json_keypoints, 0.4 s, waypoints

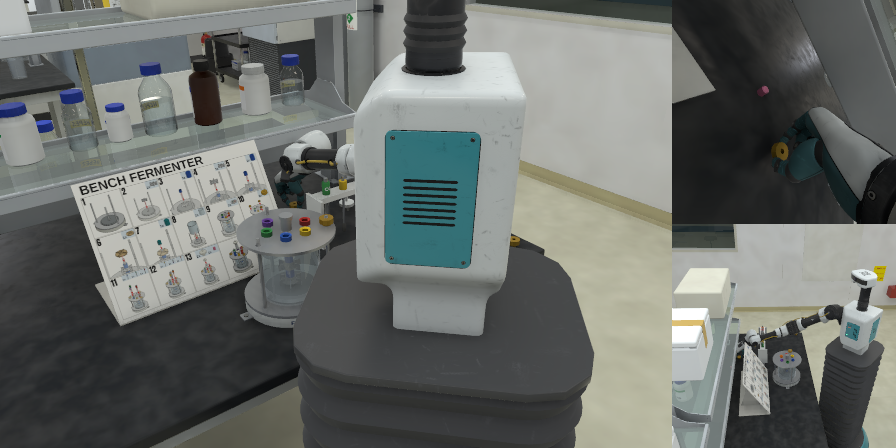R 382 -746 33, -9 -21 -97, 91 -42 1, 12, tips 14 27 124, 16 64 125, 7 44 69, -10 40 61, -21 40 55. Base. Camera -28 628 710, 18 -87 -46, -98 -19 -4
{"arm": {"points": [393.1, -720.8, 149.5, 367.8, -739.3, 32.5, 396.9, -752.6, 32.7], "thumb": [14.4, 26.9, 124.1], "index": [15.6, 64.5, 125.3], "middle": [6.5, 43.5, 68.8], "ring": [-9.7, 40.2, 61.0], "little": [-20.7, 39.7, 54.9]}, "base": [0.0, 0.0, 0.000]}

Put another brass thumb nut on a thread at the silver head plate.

{"arm": {"points": [380.8, -693.0, 181.6, 359.7, -709.2, 64.2, 376.9, -719.5, 64.2], "thumb": [16.0, 43.7, 119.6], "index": [18.0, 48.0, 120.2], "middle": [6.6, 43.6, 64.0], "ring": [-9.6, 41.1, 56.5], "little": [-20.7, 39.9, 52.0]}, "base": [-0.2, -0.1, 0.000]}
